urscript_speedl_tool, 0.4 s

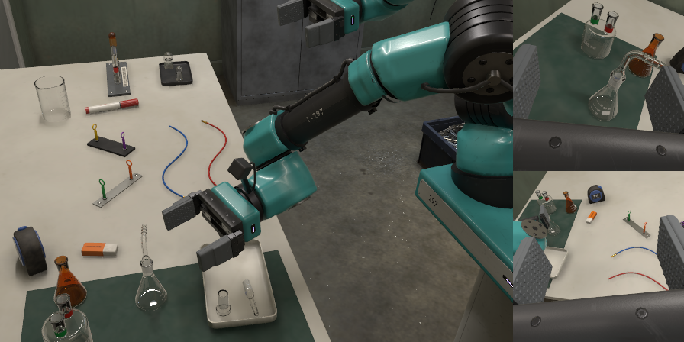R 81 354 962, -89 16 -43, -44 -5 89, 94. L -94 557 610, -81 12 -58, -58 -3 81, 94. Camera 691, 1 58 82, 100 -2 0

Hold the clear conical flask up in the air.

speedl(in_tool([0.000, 0.000, 0.000, 0.00, 0.00, 0.00]), a=5) # right
rq_move(0) # right
speedl(in_tool([-0.114, 0.075, 0.023, 0.09, -0.01, 0.06]), a=5) # left
rq_move(0) # left
